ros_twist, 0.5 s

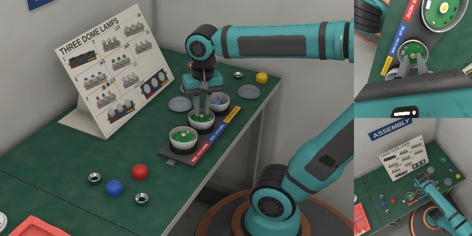R 297 108 871, 0 0 -100, 46 89 0, 20. Camera -503 890 1612, 63 -54 -57, -65 -76 0

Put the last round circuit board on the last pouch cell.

twist: {linear: {x: 0.133, y: -0.132, z: 0.038}, angular: {x: 0.00, y: 0.00, z: 0.46}}
gripper: {position: 0.020}
